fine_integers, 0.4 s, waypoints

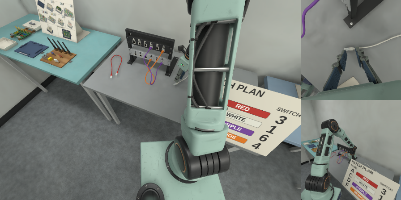R 501 -80 66, 12 10 -99, 64 -77 0, 30. Base. Camera -11 132 641, 53 -3 -85, -6 -100 0
50125,-7993,6587,-28983,-10476,-2192,3021,0,0,0

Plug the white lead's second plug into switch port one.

50857,-8818,6028,-21408,-20254,-2666,3022,8,14,-1
